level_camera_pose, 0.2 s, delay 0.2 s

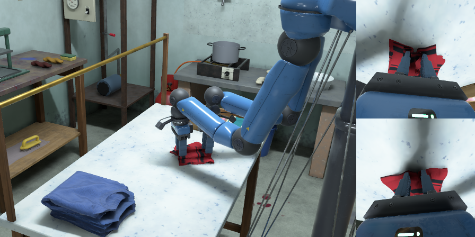R 152 732 1425, -4 100 -2, 29 0 -96, 30. L 47 732 1393, 8 100 3, -29 0 96, 30. Base. Camera 759, 2 39 92, 100 -5 0
R538683606496600498529500404030 L512683598508600503471500596030 B500500500

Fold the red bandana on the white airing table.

R538679606493600499529501404034 L511679598506600503471499596034
